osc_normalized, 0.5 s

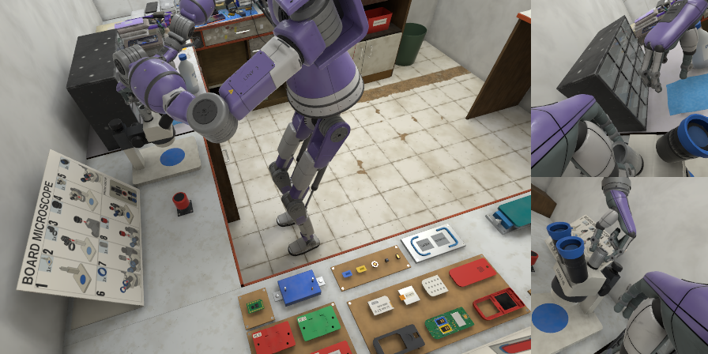R 439 -221 973, 28 19 -94, 77 54 34, 53, tips 15 13 125, 24 80 126, 6 81 125, -10 40 66. L 506 -64 1010, 0 2 -100, -54 84 1, 17, tips 16 -23 124, 15 -64 125, 7 -45 63, -10 -43 55. Base. Camera 317 830 1584, -13 -63 -77, -95 29 -8

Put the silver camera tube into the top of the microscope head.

[0.000, 0.000, 0.000, 0.000, 0.000, 0.000, -0.11, 0.000, 0.000, 0.000, 0.000, 0.000, 0.000, 0.000, 0.000, 0.000, 0.000, 0.000, 0.000, 0.008, 0.014, -0.003, -0.040, -0.003, -0.444, 0.55, 0.001, 0.114, 0.020, -0.011, -0.084, 0.020, 0.000, 0.000, 0.000, 0.000, 0.000, 0.000, 0.000, 0.000, 0.000]
